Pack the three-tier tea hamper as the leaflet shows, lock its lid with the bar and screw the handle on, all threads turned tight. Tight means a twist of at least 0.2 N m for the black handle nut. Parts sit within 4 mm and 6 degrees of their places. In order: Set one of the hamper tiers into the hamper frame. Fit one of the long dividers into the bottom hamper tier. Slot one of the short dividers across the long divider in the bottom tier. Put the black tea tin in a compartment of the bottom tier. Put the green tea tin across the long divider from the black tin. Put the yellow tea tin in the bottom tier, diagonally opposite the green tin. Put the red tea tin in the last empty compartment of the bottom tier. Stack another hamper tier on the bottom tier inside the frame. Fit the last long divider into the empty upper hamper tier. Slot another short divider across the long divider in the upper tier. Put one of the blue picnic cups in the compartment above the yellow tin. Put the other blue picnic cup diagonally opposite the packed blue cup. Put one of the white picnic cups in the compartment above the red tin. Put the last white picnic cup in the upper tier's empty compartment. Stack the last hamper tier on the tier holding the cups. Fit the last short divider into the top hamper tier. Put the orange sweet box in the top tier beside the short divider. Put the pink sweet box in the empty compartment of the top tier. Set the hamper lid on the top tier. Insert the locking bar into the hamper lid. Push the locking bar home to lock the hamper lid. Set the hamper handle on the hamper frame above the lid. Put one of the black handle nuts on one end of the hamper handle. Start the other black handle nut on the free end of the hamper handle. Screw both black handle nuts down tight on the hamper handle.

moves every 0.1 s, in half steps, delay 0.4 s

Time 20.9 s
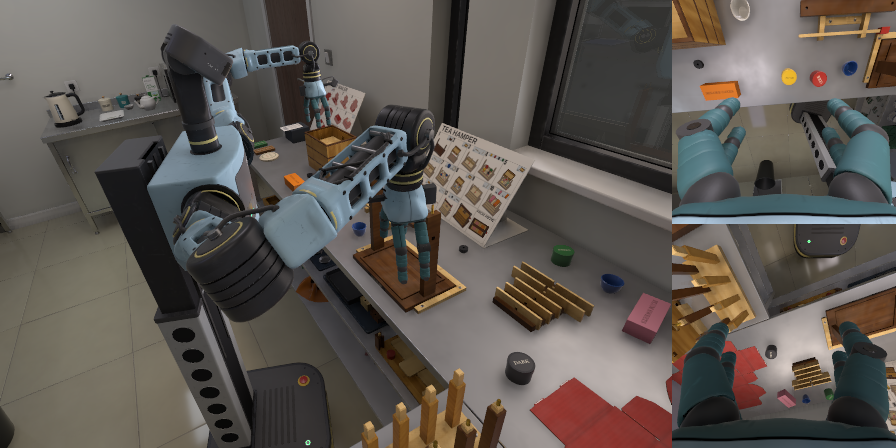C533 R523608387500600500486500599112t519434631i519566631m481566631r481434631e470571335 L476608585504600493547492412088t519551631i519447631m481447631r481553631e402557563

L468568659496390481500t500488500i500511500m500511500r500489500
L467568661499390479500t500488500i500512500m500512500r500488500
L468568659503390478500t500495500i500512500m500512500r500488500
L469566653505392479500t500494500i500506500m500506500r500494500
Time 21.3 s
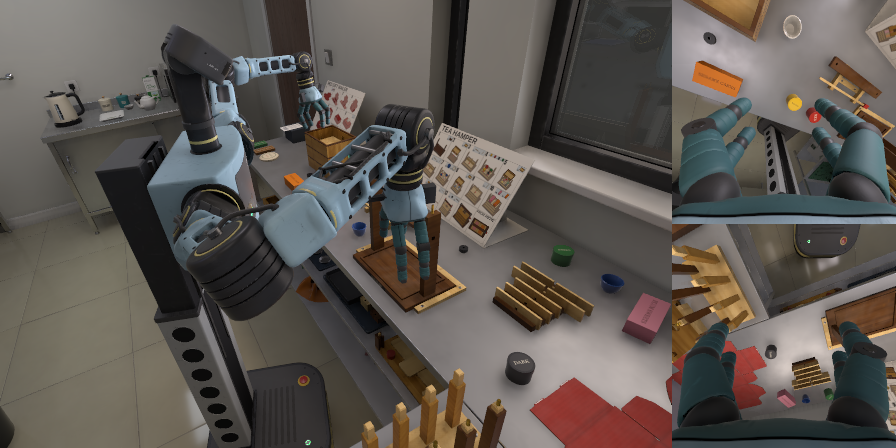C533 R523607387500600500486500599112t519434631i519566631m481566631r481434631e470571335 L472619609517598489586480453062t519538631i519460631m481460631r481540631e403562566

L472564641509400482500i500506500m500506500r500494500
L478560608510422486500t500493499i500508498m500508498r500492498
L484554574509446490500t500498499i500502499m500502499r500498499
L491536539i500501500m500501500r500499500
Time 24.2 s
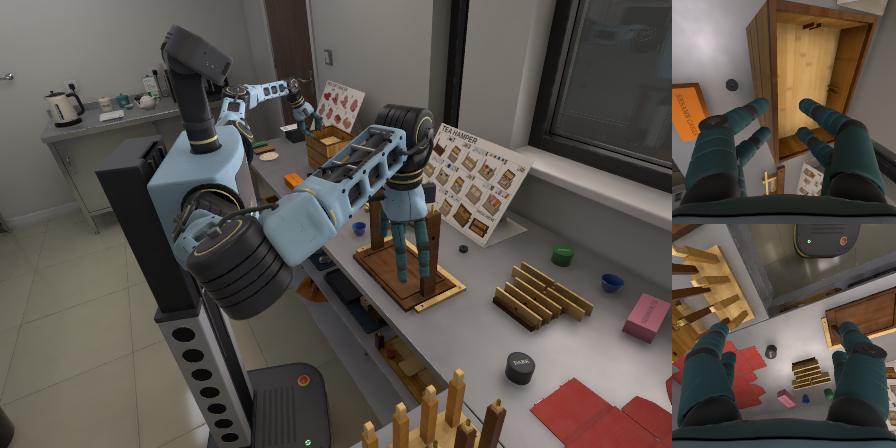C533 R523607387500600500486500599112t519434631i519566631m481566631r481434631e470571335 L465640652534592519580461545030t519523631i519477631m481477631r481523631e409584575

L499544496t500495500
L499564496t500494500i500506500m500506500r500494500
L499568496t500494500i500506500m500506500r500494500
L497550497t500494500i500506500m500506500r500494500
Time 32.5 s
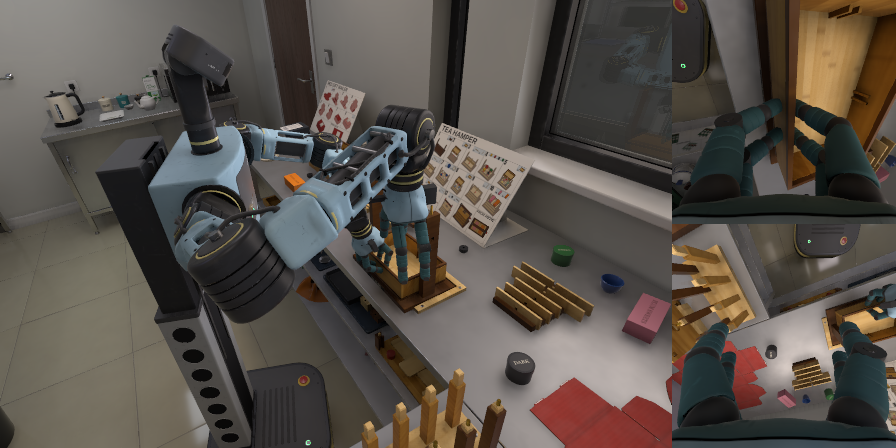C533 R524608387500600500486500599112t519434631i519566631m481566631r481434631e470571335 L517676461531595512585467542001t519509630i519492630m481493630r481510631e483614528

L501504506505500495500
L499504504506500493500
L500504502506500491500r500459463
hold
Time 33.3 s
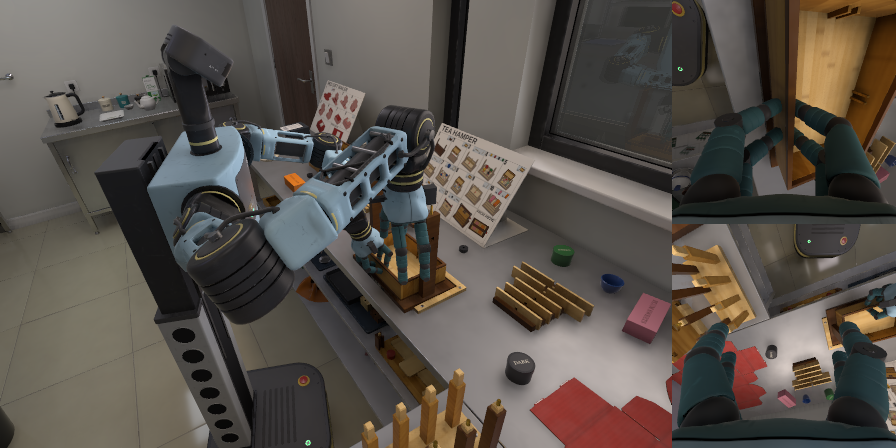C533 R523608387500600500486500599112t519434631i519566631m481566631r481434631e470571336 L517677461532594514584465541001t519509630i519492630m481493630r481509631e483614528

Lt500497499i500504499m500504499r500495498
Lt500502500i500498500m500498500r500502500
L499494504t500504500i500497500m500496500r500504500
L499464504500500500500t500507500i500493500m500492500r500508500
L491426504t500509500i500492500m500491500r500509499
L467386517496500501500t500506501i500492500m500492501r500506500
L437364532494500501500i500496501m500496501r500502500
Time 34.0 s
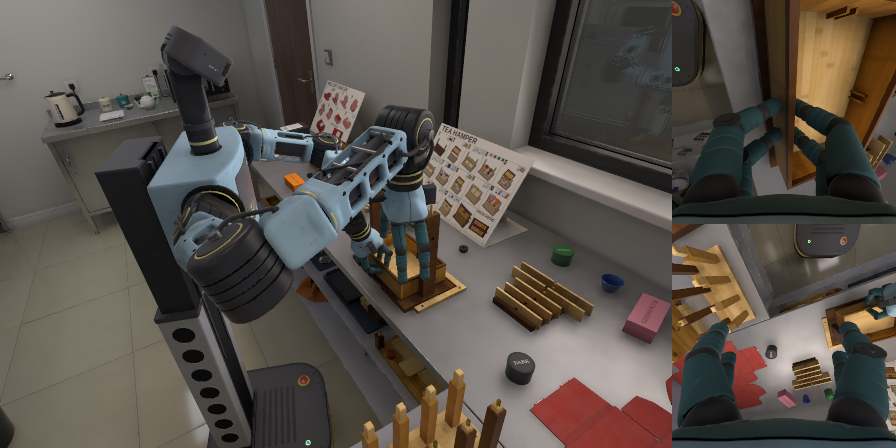C533 R523608387500600500486500599112t519434631i519566631m481566631r481434631e470571336 L517676461533593515584464541005t519511631i519489631m481490630r481512632e483614527

L405364551491502502500i500499500
L385374567489502503500e467430593
L387388578488502505500e455430600
L403396586488502507500
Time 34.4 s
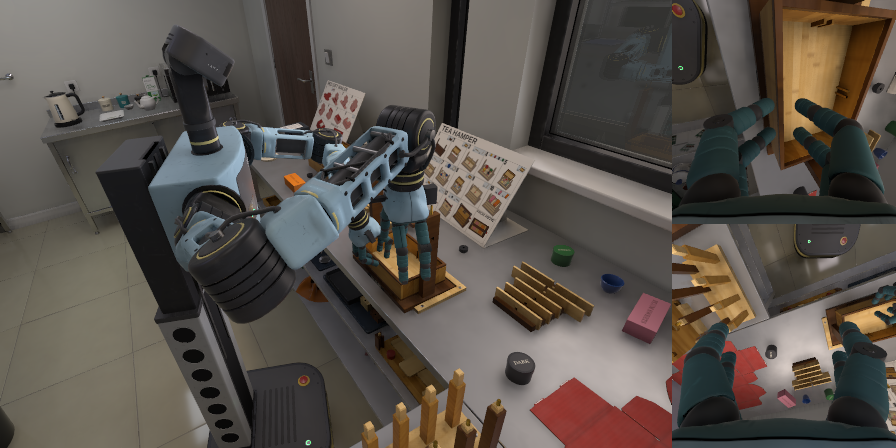C533 R524608387500600500486500599112t519434631i519566631m481566631r481434631e470571336 L516665462533593514584464541022t519519631i519481631m481482631r481519631e483611529

L444396604486502507500
L482394625486502509500
L509400648486502507500
L518406663486502507500
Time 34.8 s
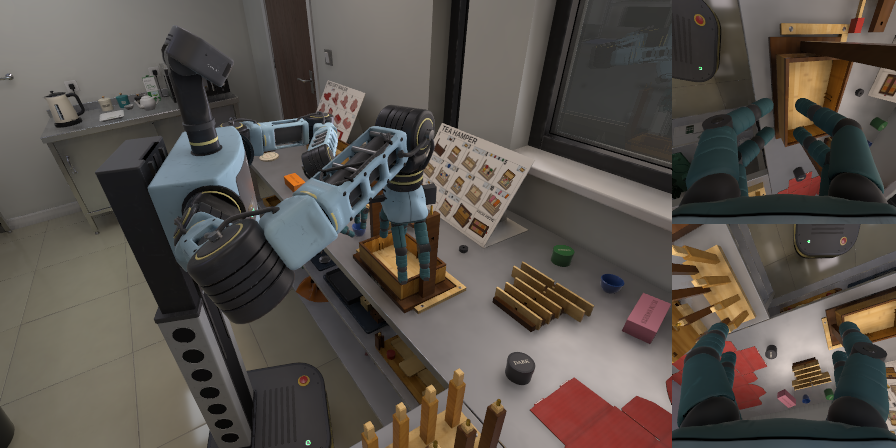C533 R523608387500600500486500599112t519434631i519566631m481566631r481434631e470571335 L500646472533594507584468543022t519519631i519481631m481481631r481519631e479602542

L516410671486502505500e336476592
L512410674486502505500
L510408673486502505500
L511410667485502504500
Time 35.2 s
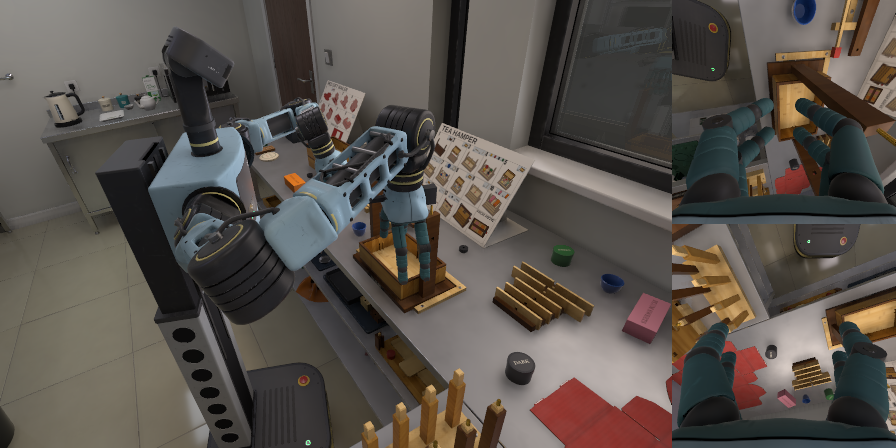C533 R524608387500600500486500599112t519434631i519566631m481566631r481434631e470571336 L497630490529596499586474544022t519519631i519481631m481481631r481519631e464595561

L516420646487502503500
L518436620489500502500
L514458579
hold
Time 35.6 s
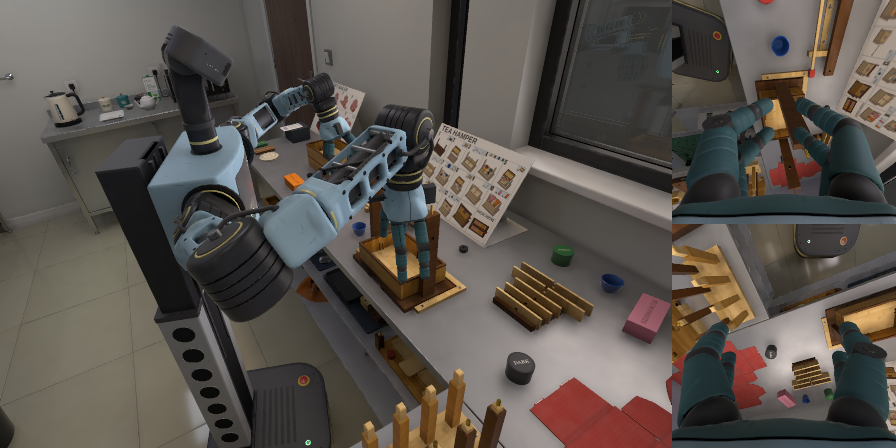C533 R523608387500600500486500599112t519434631i519566631m481566631r481434631e470571335 L499617516526596491587480544022t519519631i519481631m481481631r481519631e440592574

hold
hold
hold
hold
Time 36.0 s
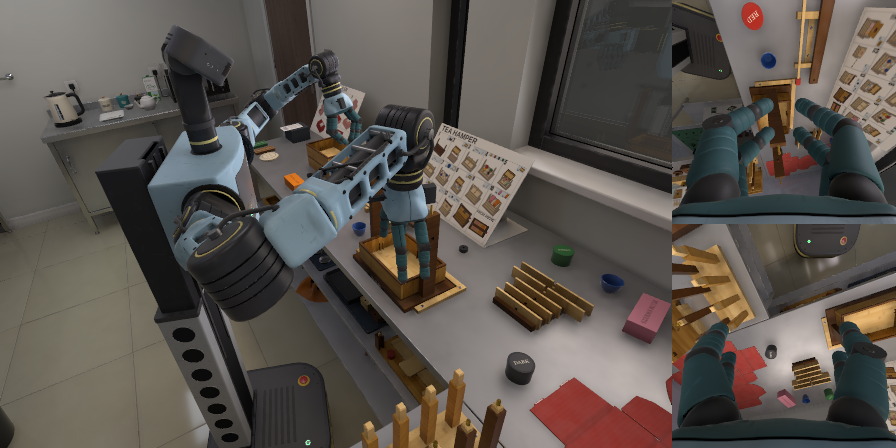C533 R524608387500600500486500599112t519434631i519566631m481566631r481434631e470571335 L502607535525596484588484545022t519519631i519481631m481481631r481519631e430591576

hold
hold
L499498498
hold
L499500498
L499500498
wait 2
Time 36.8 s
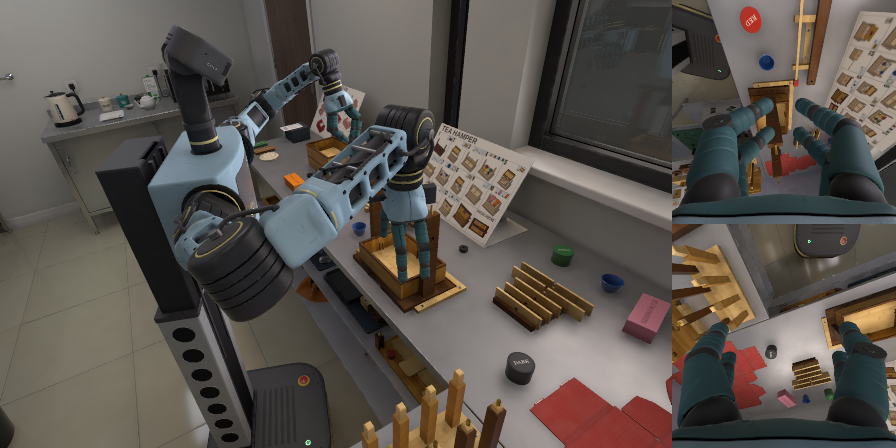C533 R523608387500600500486500599112t519434631i519566631m481566631r481434631e470571335 L502606535525596485588484545022t519519631i519481631m481481631r481519631e430591576

hold
B501498506
B504496517
B507492531
B510490544
B513487555
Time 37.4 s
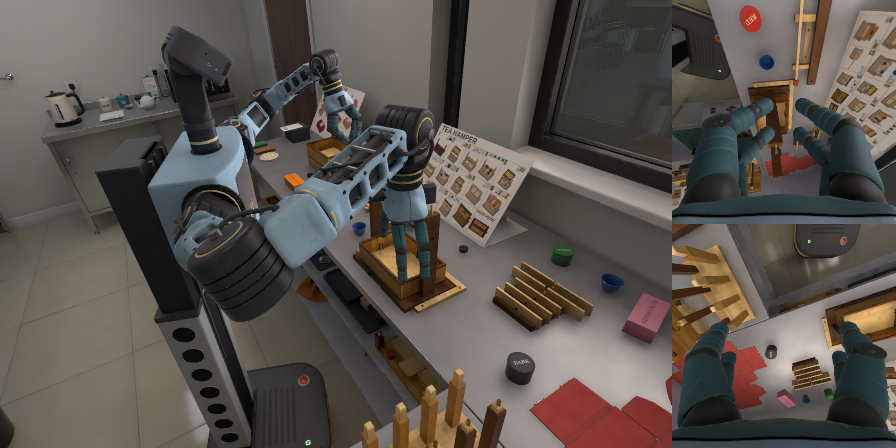C533 R523608387500600500486500599112t519434631i519566631m481566631r481434631e470571335 L503606535525596485588484545022t519519631i519481631m481481631r481519631e430591576

B516485564
B517482571
B518481577
B519481581
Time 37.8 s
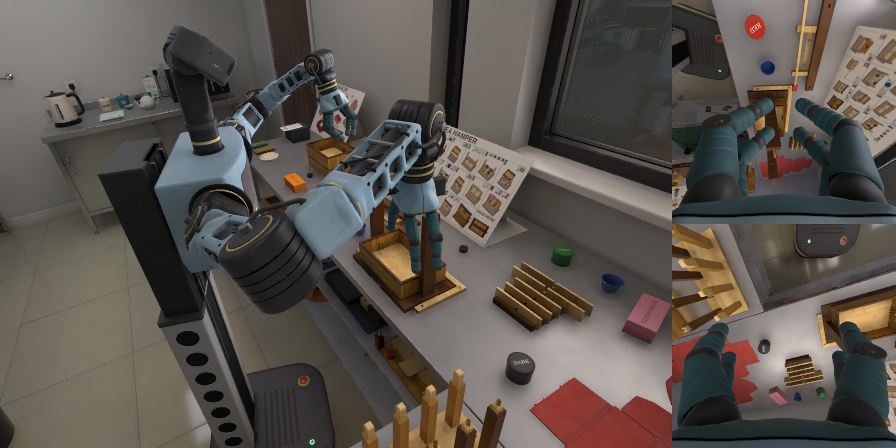C533 R530607394500600500479500598112t519434631i519566631m481566631r481434631e481571338 L498606540526596487584484552022t519519631i519481631m481481631r481519631e423591574

B520481583
B520481581
B519482578
B518483572
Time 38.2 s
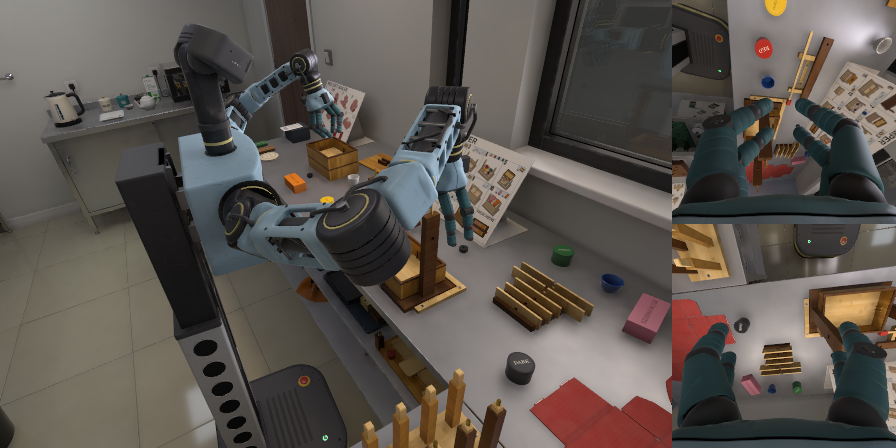C533 R547608412500600500460500592112t519434631i519566631m481566631r481434631e509571348 L487607549528596492572484567022t519519631i519481631m481481631r481519631e406591569

B515485565
B513487555
B510489544
B508492532
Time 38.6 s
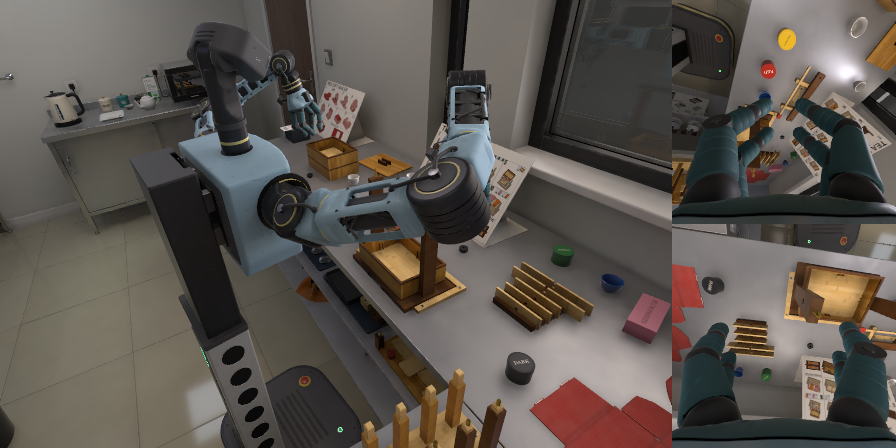C533 R560608438500600500440500580112t519434631i519566631m481566631r481434631e538571367 L471607558529596499555484582022t519519631i519481631m481481631r481519631e387591558

B504495519
hold
hold
hold
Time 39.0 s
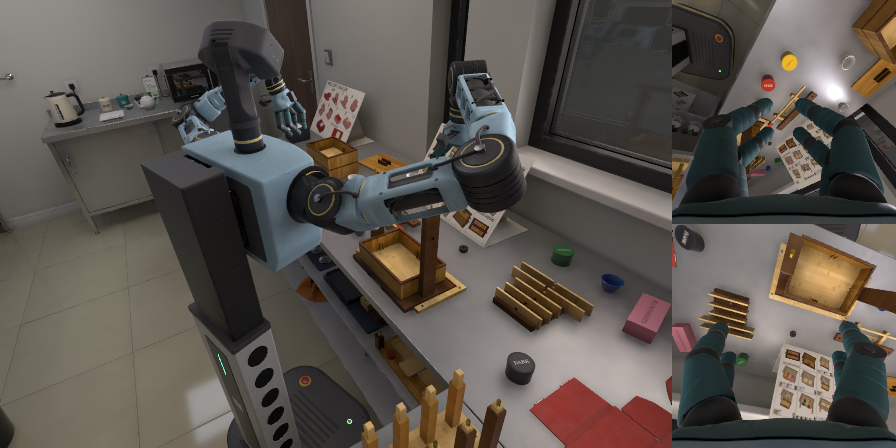C533 R566608458500600500428500569112t519434631i519566631m481566631r481434631e556571384 L458606561529596504541484590022t519519631i519481631m481481631r481519631e376591548

hold
hold
R523522491500520500500t500503500i500497500m500497500r500503500
R545546482500540500500t500512500i500488500m500488500r500512500
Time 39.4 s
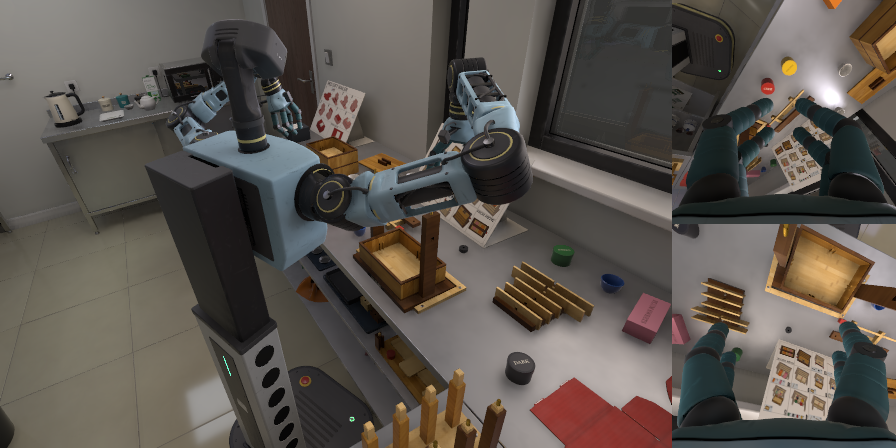C533 R567608462500600500426500567112t519434631i519566631m481566631r481434631e559571388 L455606562529596505538484591022t519519631i519481631m481481631r481519631e373591546

R575578471500568500500
R597600464500586500500t500511500i500489500m500489500r500511500
R613614459500598500500t500511499i500490499m500490499r500510499
R619622457500604498500t500511500i500489500m500489500r500511500
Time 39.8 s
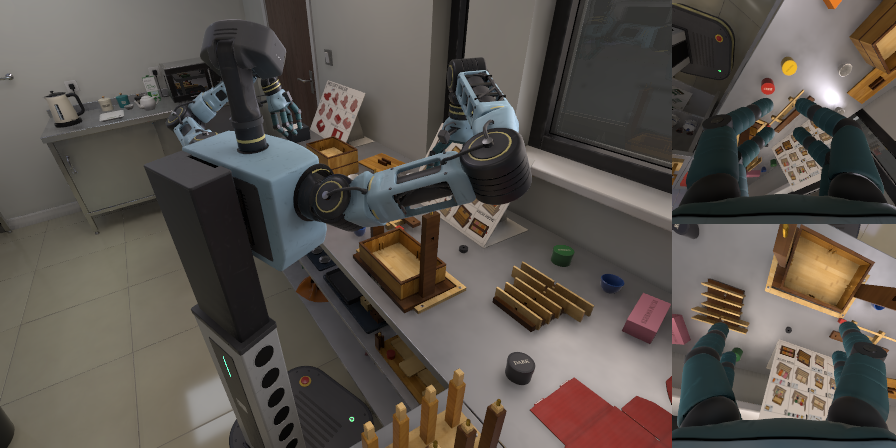C533 R568609462500600500428500570112t519436631i519564631m481564631r481436631e559572387 L455607562529596505538484591022t519519631i519481631m481481631r481519631e374591546

R622624455500606498500t500511500i500489500m500489500r500511500
R622624455500608498500t500512500i500488500m500488500r500512500
R622624455500608498500t500512500i500489500m500489500r500511500
R622624455499608496500t500512500i500489500m500489500r500511500
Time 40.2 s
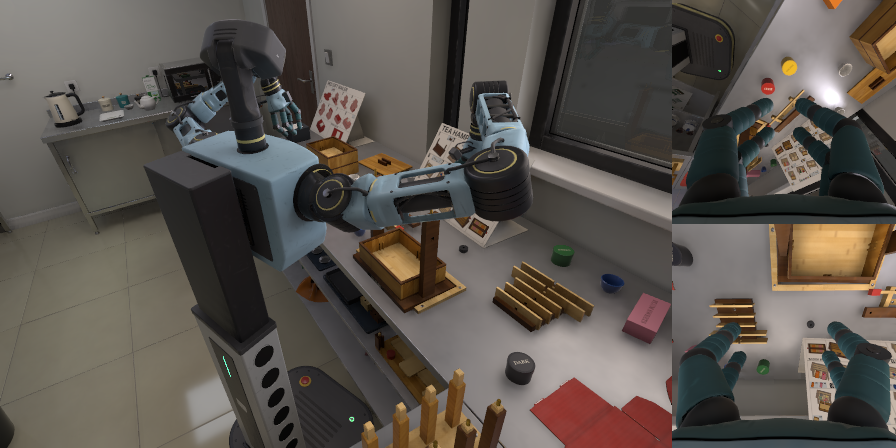C533 R580621457499600500459500591087t519449631i519552631m481552631r481448631e560578385 L455606561529596505538484591022t519519631i519481631m481481631r481519631e374591546

R622624455499608496500t500512500i500488500m500488500r500512500
R622622455499606496500t500512500i500488500m500488500r500512500e520538554
R619620459499604496500t500512500i500488500m500488500r500512500e522548571
R610616461501596496500t500511500i500487500m500487500r500513500
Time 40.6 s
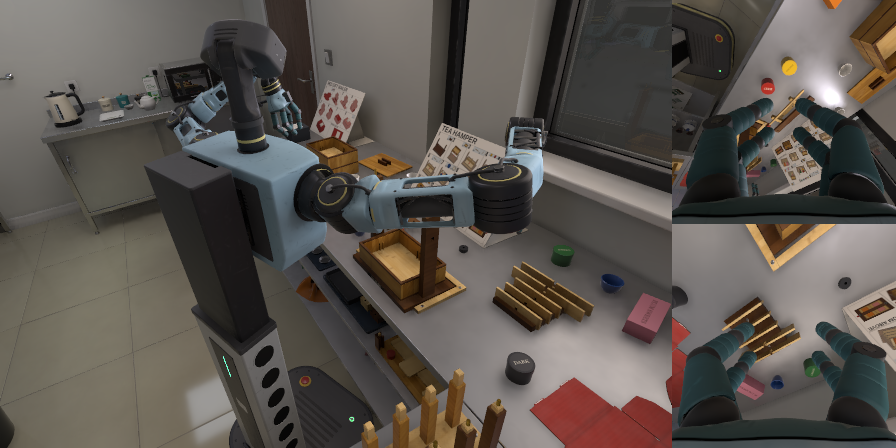C533 R599641451498600500514500599060t519463631i519539631m481539631r481461631e561583385 L455606561529596505538484591022t519519631i519481631m481481631r481519631e374591546

R584602469501576496500t500505500i500488500m500488500r500512500
R557582479501552494500t500504500i500494500m500494500r500506500
R530552489i500498499m500498499r500502499
Rt500507498i500493497m500493497r500507497
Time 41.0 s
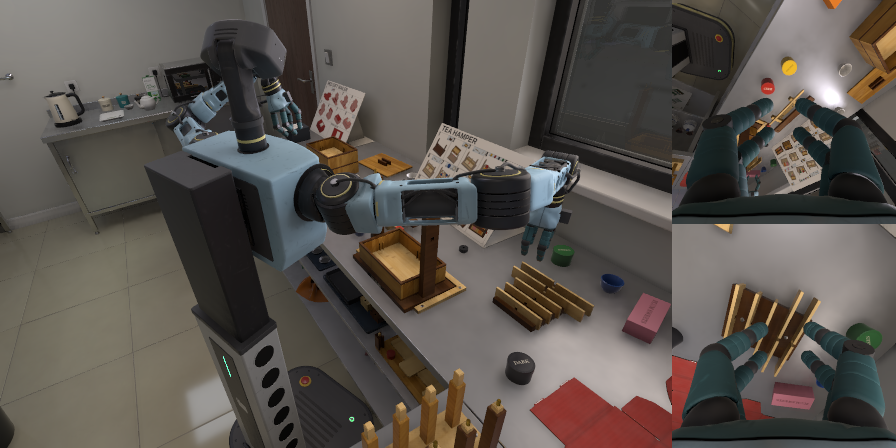C533 R618660444498600500565502576033t519478631i519527631m481527631r481474631e564588393 L455606561529596505538484591022t519519631i519481631m481481631r481519631e374591546

Rt500501499i500498499m500498499r500502499
R500502500500502498500t500504498i500493498m500493498r500507498
Rt500498501i500501501m500501501r500499501
Rt500498501
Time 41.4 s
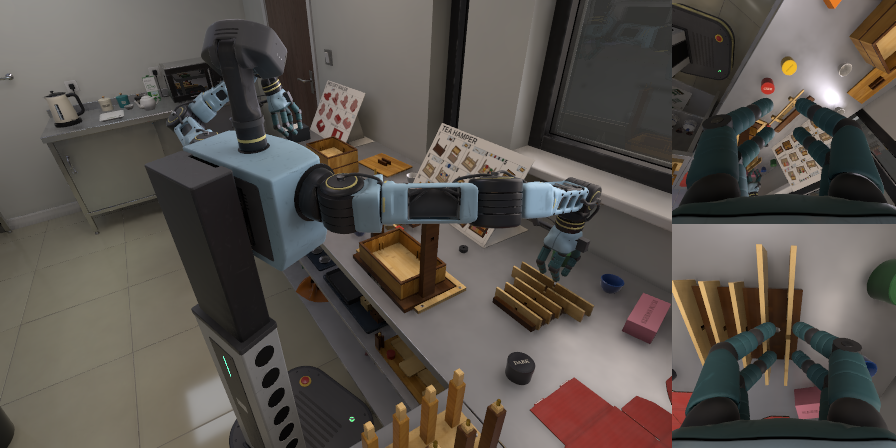C533 R629674440499600500587501549016t519484631i519517631m481517631r481483631e566596403 L456606562529596505538484591022t519519631i519481631m481481631r481519631e373591546

hold
hold
hold
R496498499
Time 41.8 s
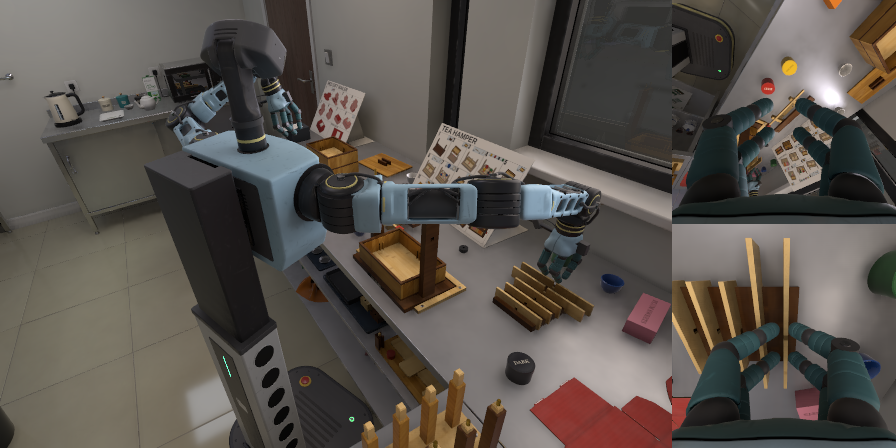C533 R630675440500600500588500548008t519488630i519512630m481512630r481488630e566597403 L455606561529596505538484591022t519519631i519481631m481481631r481519631e373591546

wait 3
R499506498
R501516496
R503524495
R503528497500502500500
R501528496
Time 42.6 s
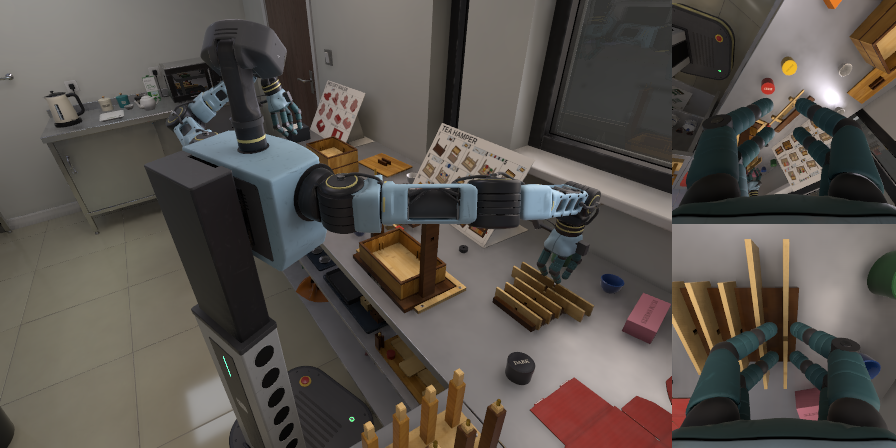C533 R630675440500600500588500548013t519485631i519514631m481514631r481486631e566596403 L455606561529596505538484591022t519519631i519481631m481481631r481519631e374591546

R500526498
R499518498
hold
hold
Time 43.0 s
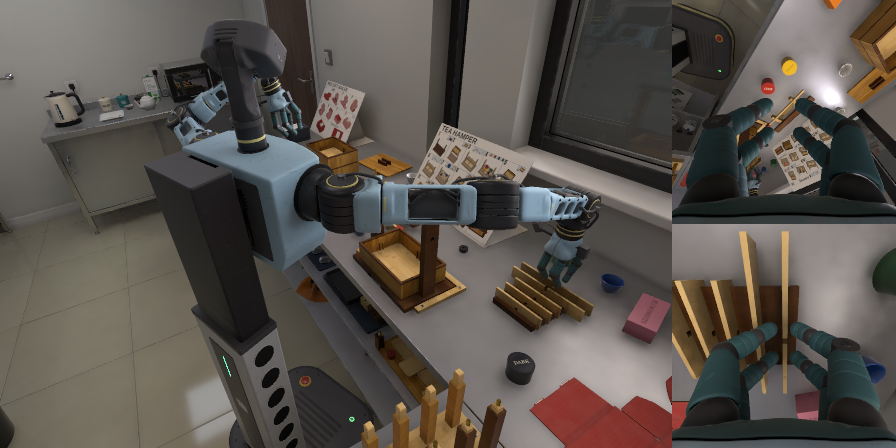C533 R630678440500600500588500547013t519485631i519514631m481514631r481486631e566598405 L455606561529596505538484591022t519519631i519481631m481481631r481519631e374591546

hold
hold
R498500500t500505500i500496500m500496500r500504500
hold
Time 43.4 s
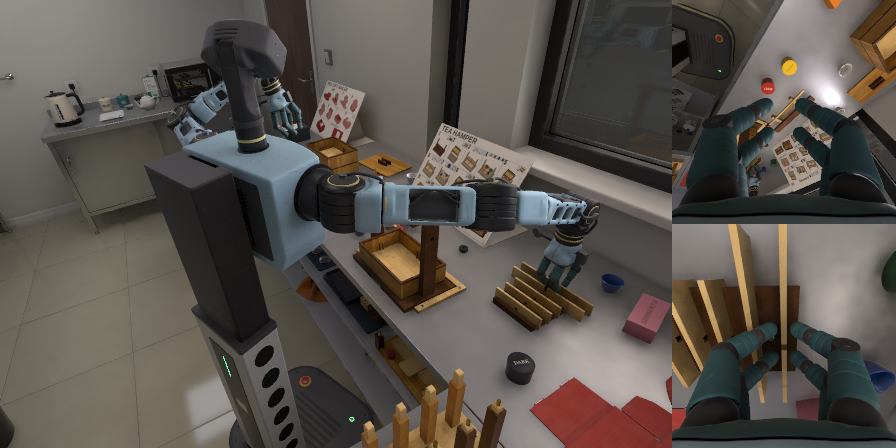C533 R631682440500600500588500547013t519485631i519514631m481514631r481486631e566600407 L456606561529596505538484591022t519519631i519481631m481481631r481519631e373591546

Ri500496500m500496500r500504500
Rt500505500i500496500m500496500r500504500
Rt500505500i500496500m500496500r500504500
R497500497t500499500i500501500m500501500r500504500
Rt500505498i500492497m500492497r500507497
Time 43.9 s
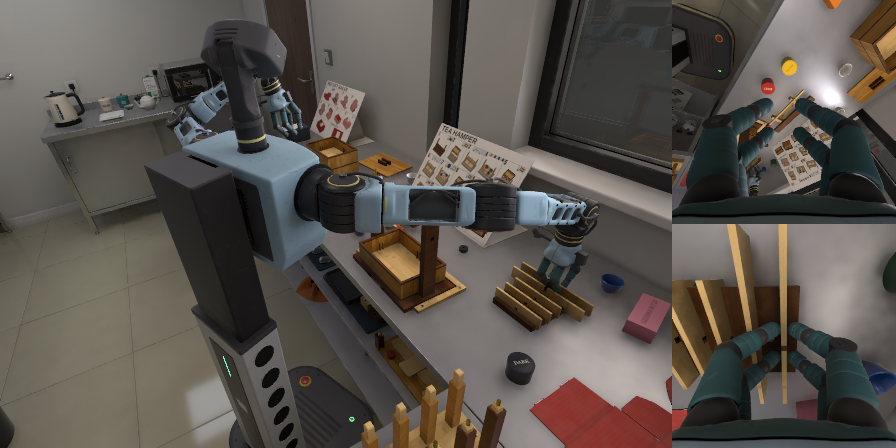C533 R631682440500600500588500547006t519489631i519512631m481512631r481489631e566601407 L455606561529596505538484591022t519519631i519481631m481481631r481519631e373591546

R499496498t500516491i500476486m500476486r500522487
R499472498t500525484i500464474m500464474r500534475
R498442500t500526482i500462470m500462470r500536471
R498398500t500525483i500462471m500463471r500536472
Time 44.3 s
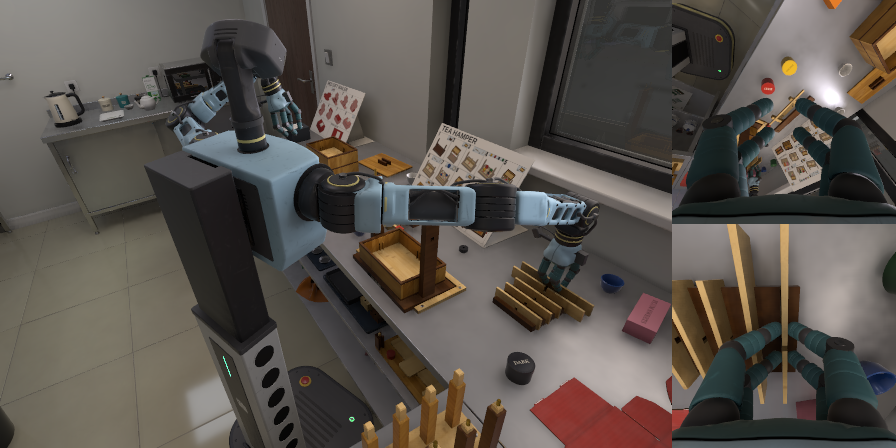C533 R631682440500600500588500547004t519491632i519511631m481511631r481491631e566601407 L455606561529596505538484591022t519519631i519481631m481481631r481519631e374591546

R498368500t500525484e498440473
R498364500
R496380499
R496420499
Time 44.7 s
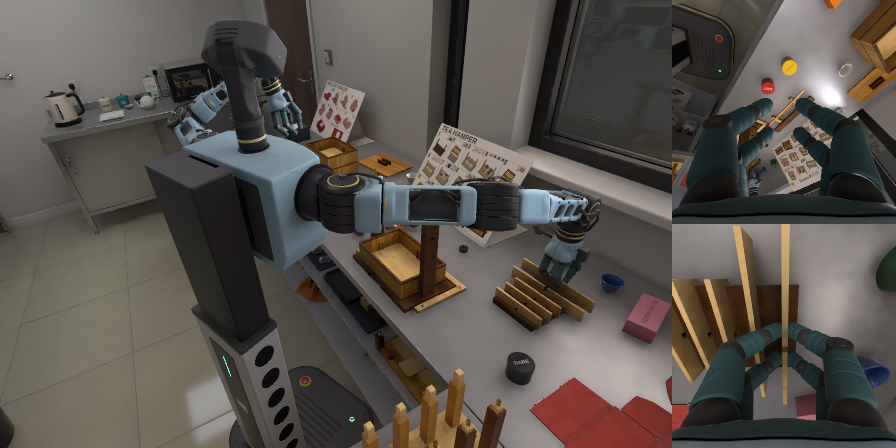C533 R631678440500600500588500547000t519493630i519509630m481508630r481493630e566599405 L456606562529596505538484591022t519519631i519481631m481481631r481519631e374591546

hold
R498482500
hold
hold
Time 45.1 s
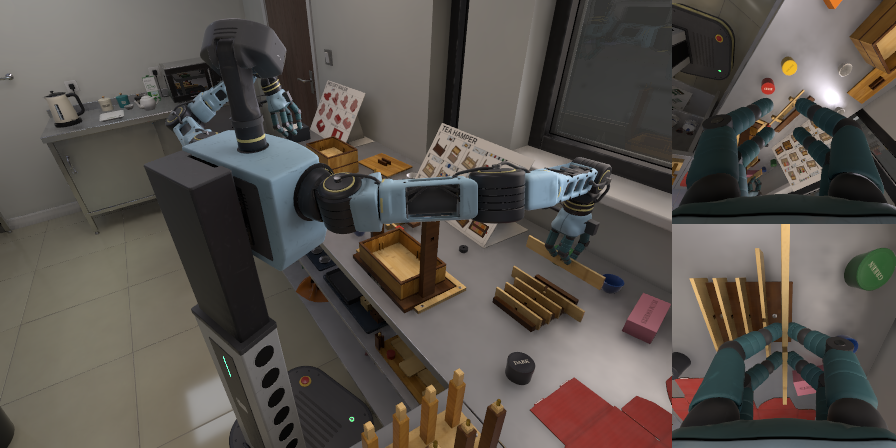C533 R631658440501600500588499547000t519494630i519509630m481508630r481493630e566591400 L455606561529596505538484591022t519519631i519481631m481481631r481519631e373590546

hold
hold
B498508500
B496521500
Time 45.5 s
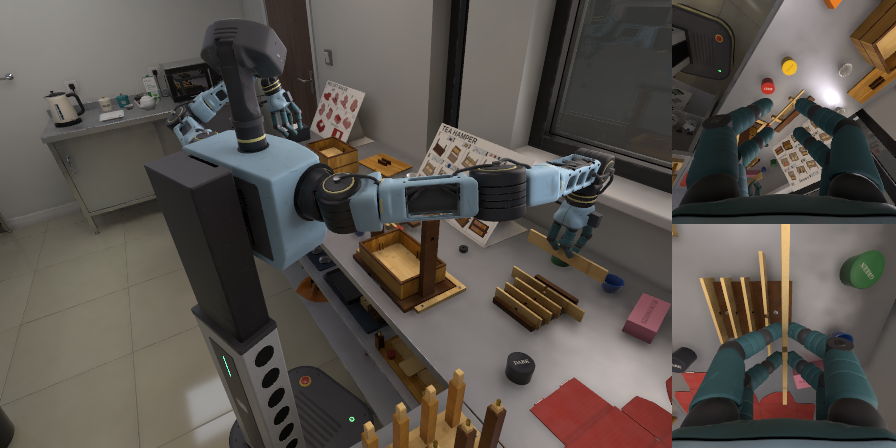C533 R631655440500600500588500547000t519494630i519509630m481508630r481493630e566589400 L456606561529596505538484591022t519519631i519481631m481481631r481519631e373590546

B493536499
B491548499
B489557499
B488560499
B488557499
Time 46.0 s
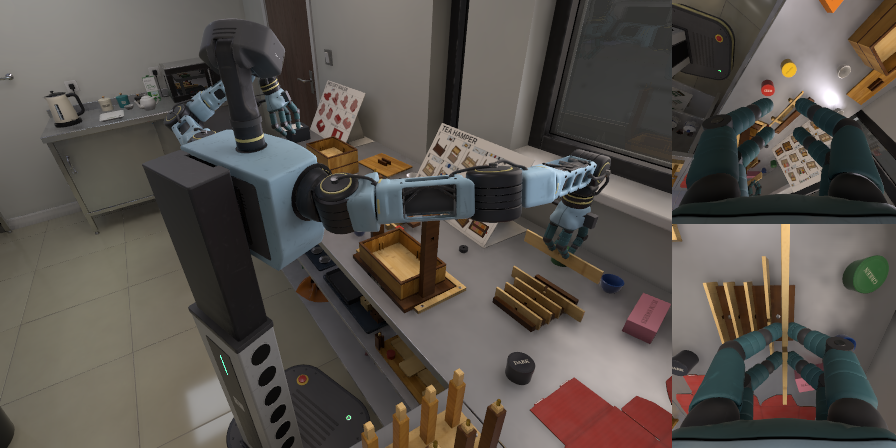C533 R628656441499600501588500547000t519494630i519509630m481508630r481493630e563589402 L453606563528596505538484591022t519519631i519481631m481481631r481519631e370590548

B490551499
B492540499
B495526500
Rt500524485m500463471
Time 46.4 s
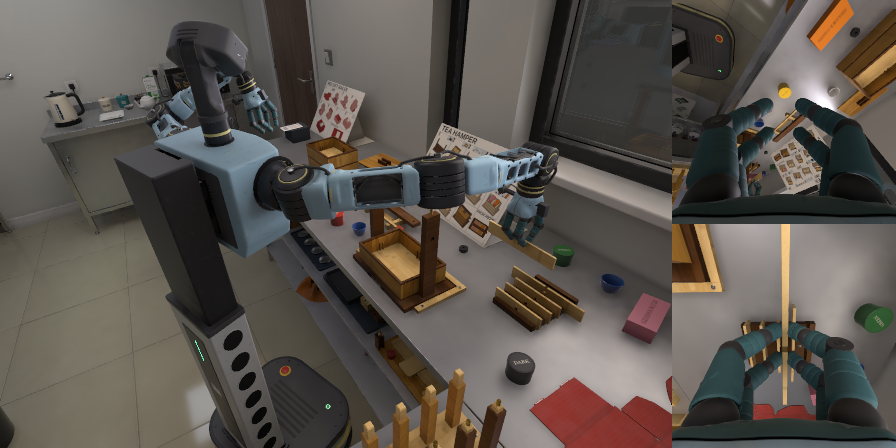C533 R603654455500600500589500547000t519494630i519509630m481508630r481493630e539589415 L428607578529596505538484591022t519519631i519481631m481481631r481519631e347590562

hold
hold
hold
hold
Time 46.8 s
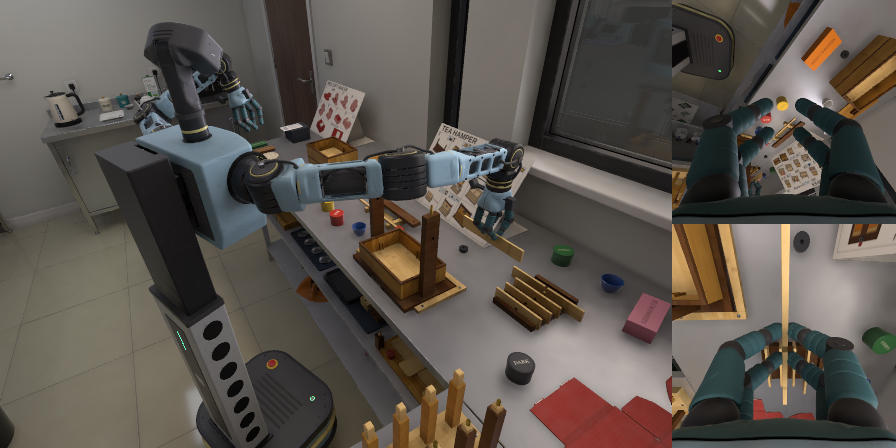C533 R592654462500600500589500546000t519494630i519509630m481508630r481493630e529589421 L418607584529595504538484591022t519519631i519481631m481481631r481519631e337590568

hold
hold
hold
hold
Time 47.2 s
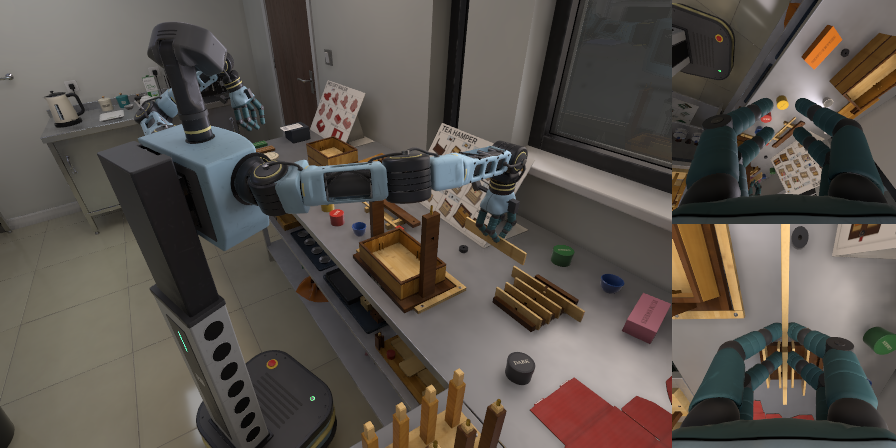C533 R594655460500600500589500546000t519493630i519509630m481508630r481493630e529589421 L420606583529596505538484591022t519519631i519481631m481481631r481519631e337590568

hold
hold
hold
R494478499
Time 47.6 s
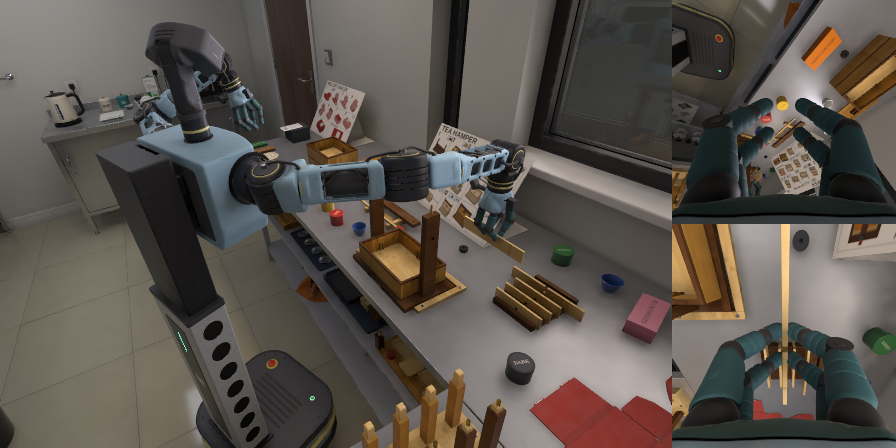C533 R594655461500600500589500546000t519493630i519509630m481508630r481493630e529589421 L419606584529596505538484591022t519519631i519481631m481481631r481519631e337590568

R487462501500498500500
R455462506497494505500
R414476514493488511500
R370502520490484516500
R340520525487480520500
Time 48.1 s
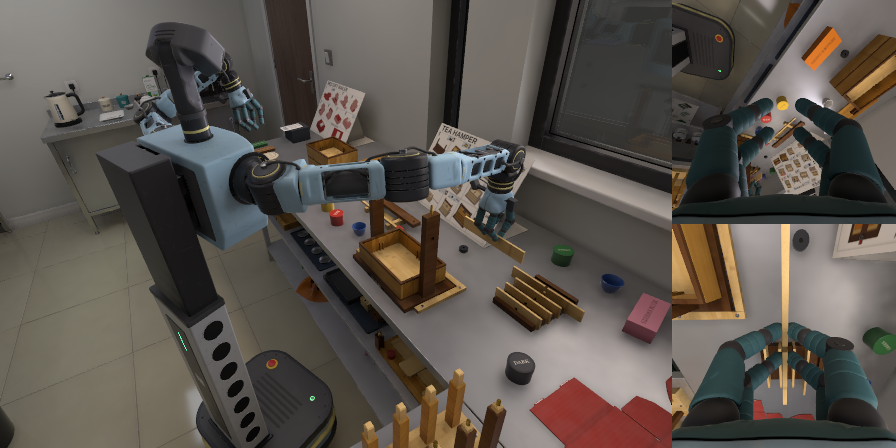C533 R594655461500600500589500546000t519493630i519509630m481508630r481493630e529589421 L419606583529596505538484591022t519519631i519481631m481481631r481519631e337590568

R325532528487476521500e489504458
R316536530484476525500
R316538530484476525500
R321540527484476525500
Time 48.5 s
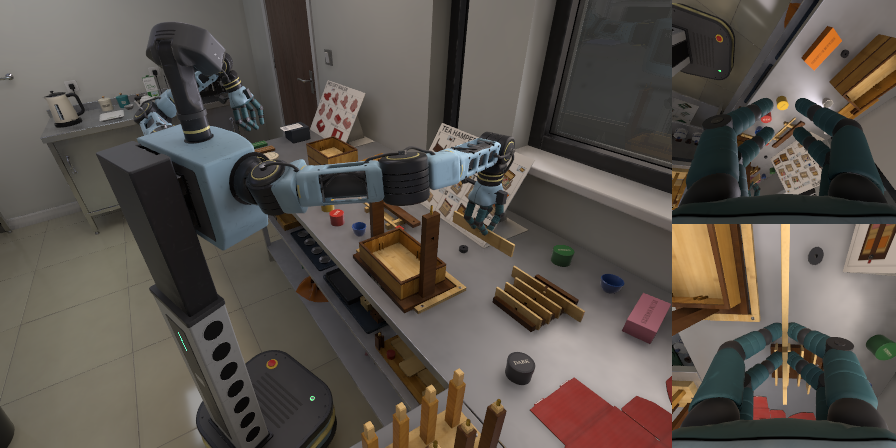C533 R584651463496600498586504550000t519493630i519509630m481508630r481493630e527587415 L419606583529596505538484591022t519519631i519481631m481481631r481519631e337590568

R351540522487480520500
R387538516490486516500
R430528508493492511500
hold
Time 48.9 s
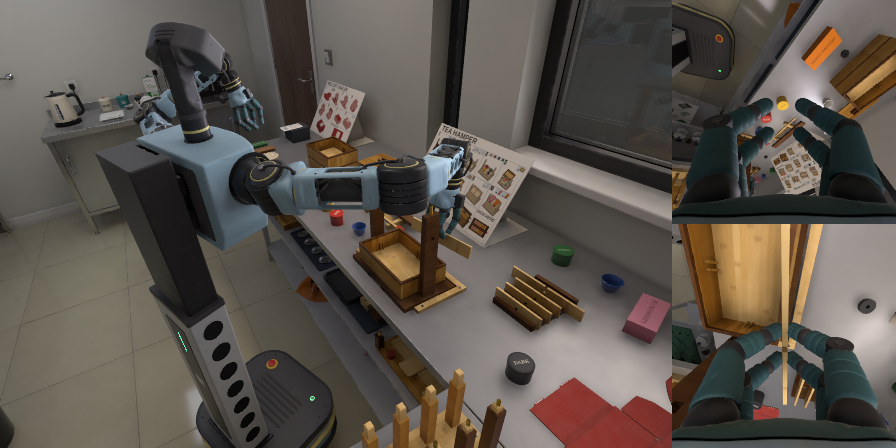C533 R557656468487598489578517560000t519493630i519509630m481508630r481493630e526588409 L419606583529596505538484591022t519519631i519481631m481481631r481519631e337590568

R485506501
hold
Rt500523486i500462470
hold
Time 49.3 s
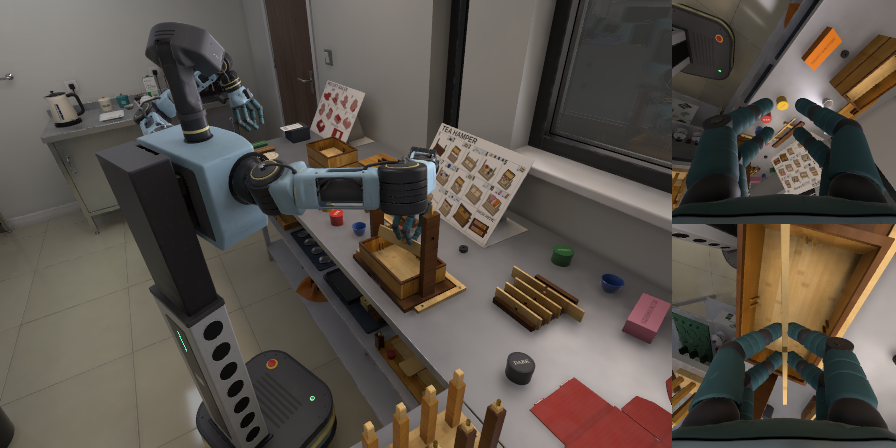C533 R537662471480596481571528565000t519493630i519509630m481508630r481493630e526589411 L419606584529596505538484591022t519519631i519481631m481481631r481519631e337590568

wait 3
R500500498
hold
hold
R498500500
hold
hold
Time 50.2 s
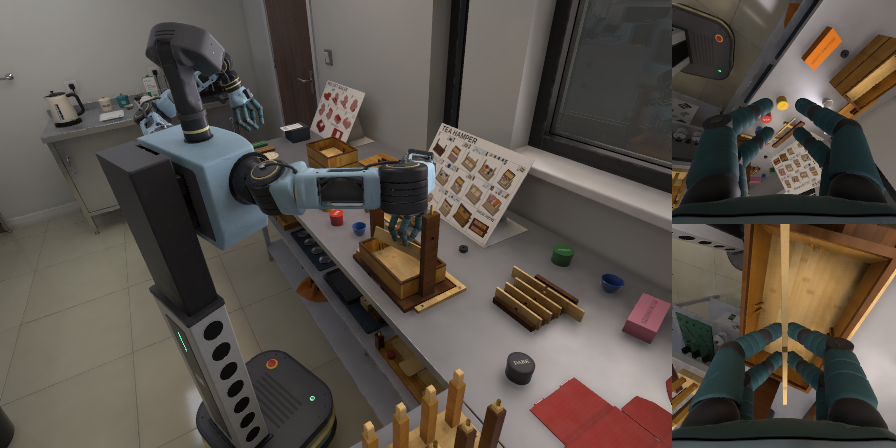C533 R536663471479596480570529565000t519493630i519509630m481508630r481493630e526589411 L419606584529596505538484591022t519519631i519481631m481481631r481519631e337590568

R497512497
R495524497
R497528497500514500500e501500504
R499522498500530500500
R501518496500542498500
R503516497500546498500
R501520496500536500500
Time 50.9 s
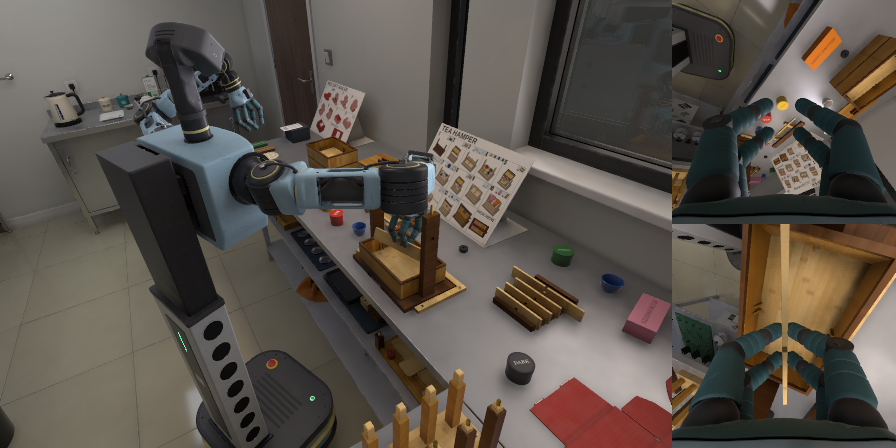C533 R535664471479596480570529565000t519493630i519509630m481508630r481493630e526590411 L419606584529596505538484591022t519519631i519481631m481481631r481519631e337590568

R500520498
R499520498
R497516497
R497510497
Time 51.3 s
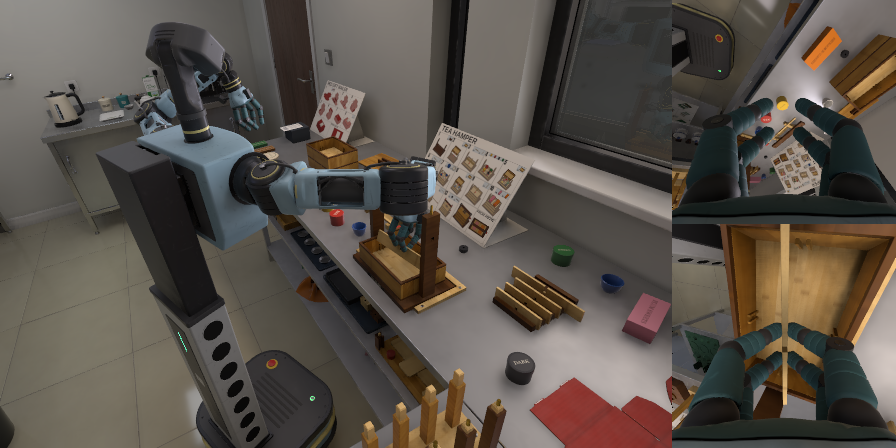C533 R535668471476596484580529552000t519493630i519509630m481508630r481493630e526590411 L419606584529596505538484591022t519519631i519481631m481481631r481519631e337591568

hold
R497502497
hold
hold
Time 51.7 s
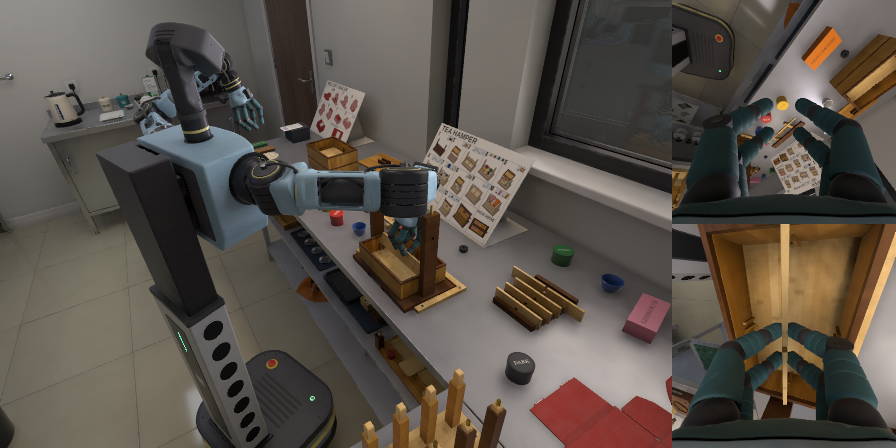C533 R535671471474596486585530544000t519493630i519509630m481508630r481493630e526591411 L419606584529596505538484591022t519519631i519481631m481481631r481519631e337591568

R499500498
hold
R500500500
R502502500500500498500
R502502500503500497500
R500502500504500491500
R495504495511500480500
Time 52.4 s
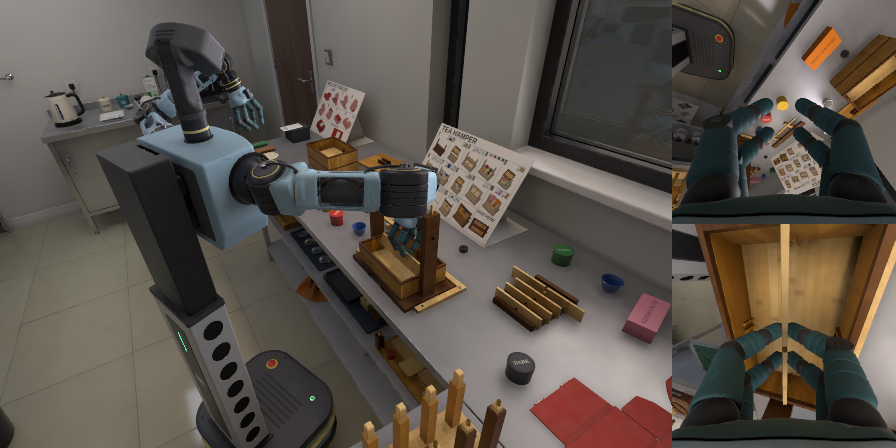C533 R535671471474596486585529544000t519493630i519509630m481508630r481493630e526591410 L419607584529596505538484591022t519519631i519481631m481481631r481519631e337591568

R489504493515500471500
R489502493515500473500t500522487i500462469m500463470r500536471
R493500496
hold
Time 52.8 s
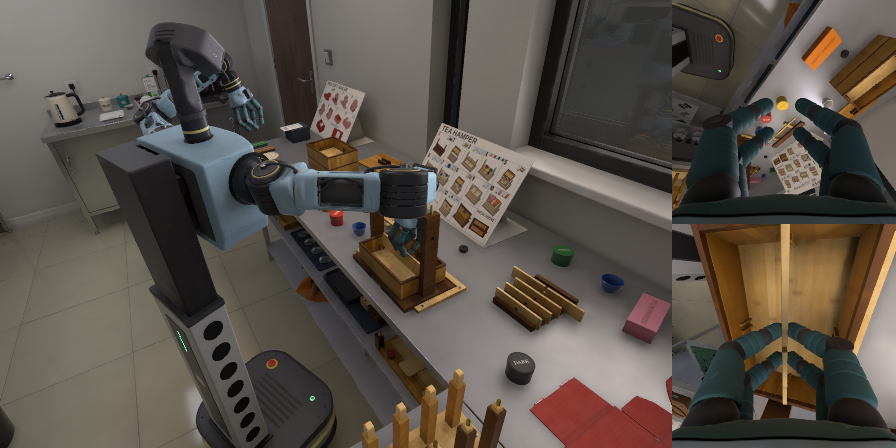C533 R536672471476596487585527545000t519493630i519509630m481508630r481493630e526591410 L419606584529596505538484591022t519519631i519481631m481481631r481519631e337591568

hold
hold
hold
R495504497507500487500
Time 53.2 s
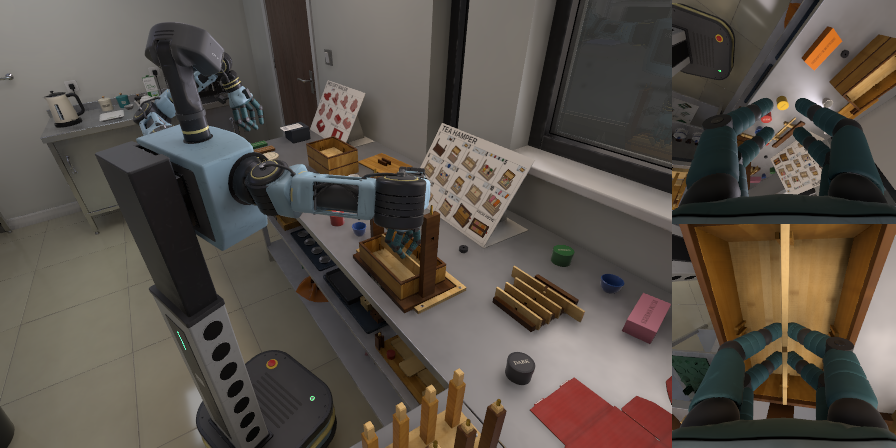C533 R535672470489599494588512546000t519493630i519508630m481508630r481493630e524592404 L419606583529596505538484591022t519519631i519481631m481481631r481519631e337591568

R491510494511500478500
R489518493513500479500
R491524494510500486500
R495528497
R497526497
